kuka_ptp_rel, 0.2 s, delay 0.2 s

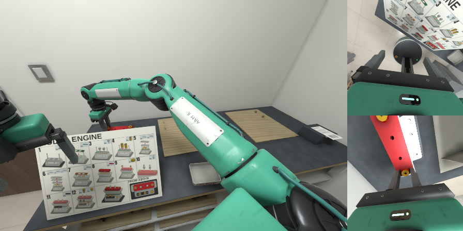R joints 107 -3 -125 43 128 -80 162, 759 1 145, -1 1 -100, -82 57 1, 30. L joints 117 39 -83 120 -59 99 -95, 411 124 317, 0 0 -100, 0 -100 0, 110. Torso joints 546. Base. Head -32 33. Camera 132 -46 557, 71 -45 -55, -53 -85 0

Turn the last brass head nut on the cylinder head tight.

R: PTP_REL {A1 -0.31, A2 0.16, A3 0.62, A4 0.12, A5 -0.77, A6 -0.16, A7 -3.92}
